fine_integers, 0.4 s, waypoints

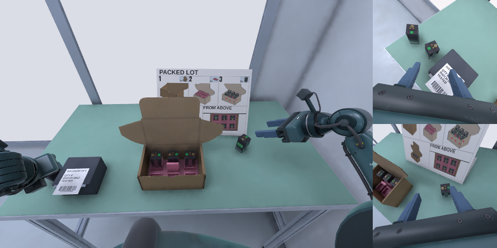R 448 -361 191, 66 38 -64, 49 -87 -2, 65. L 459 330 138, 54 26 -80, 43 -90 -1, 64. Base. Camera 111 -17 571, 73 -16 -67, -21 -98 0
44772,-36090,19074,-25725,-6599,-11951,6452,45893,33006,13789,-27835,-6232,-9205,6370,0,0,0

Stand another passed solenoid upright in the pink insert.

49335,-37174,12240,-28611,-5822,-8185,6452,51158,45075,11035,-26900,-9343,-7600,6370,-6,-27,3
